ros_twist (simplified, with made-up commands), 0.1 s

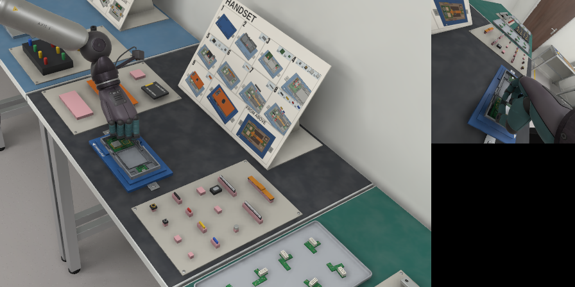R 468 52 34, 1 0 -100, 0 -100 0, 3, tips 18 33 107, 18 58 108, 6 43 71, -10 40 63, -22 40 57. Base. Camera -64 -952 979, 48 59 -64, 81 -58 7

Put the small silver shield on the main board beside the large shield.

twist: {linear: {x: -0.004, y: -0.002, z: -0.028}, angular: {x: 0.03, y: 0.04, z: -0.04}}
gripper: {position: 0.002}
thumb: {thumb_x: 0.000, thumb_y: 0.000, thumb_z: 0.000}
index: {index_x: 0.000, index_y: 0.000, index_z: 0.000}
middle: {middle_x: 0.000, middle_y: 0.000, middle_z: 0.000}
ring: {ring_x: 0.000, ring_y: 0.000, ring_z: 0.000}
little: {little_x: 0.000, little_y: 0.000, little_z: 0.000}
cmd_vel: {linear: {x: 0.000, y: 0.000}, angular: {z: 0.00}}
